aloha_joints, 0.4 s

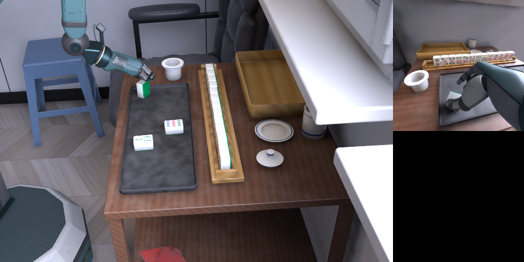R joints -23 70 118 -59 53, 504 227 77, 18 60 -78, 96 -29 0, 29, tips 15 16 125, 15 78 125, 6 43 74. Torso joints 734. Camera 930 -972 779, -17 79 -59, 98 19 -3
[-0.400, 1.226, 2.054, -1.034, 0.924, 0.30, 0.015, 0.016, 0.125, 0.015, 0.078, 0.125, 0.006, 0.043, 0.074, 0.734]

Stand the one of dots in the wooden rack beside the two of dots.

[-0.404, 1.253, 2.027, -1.009, 0.890, 0.25, 0.015, 0.021, 0.124, 0.015, 0.073, 0.125, 0.007, 0.043, 0.074, 0.734]
